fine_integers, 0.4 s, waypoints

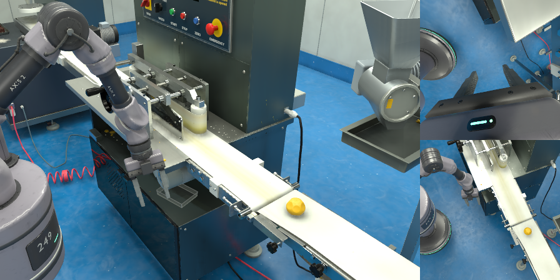R 391 233 234, 23 -14 -96, 88 46 14, 69. Camera 700 -698 1025, -12 85 -52, 99 15 0
39099,23282,23387,15031,24483,9,6896

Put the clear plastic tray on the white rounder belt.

36116,24555,20089,17758,24872,2326,5999
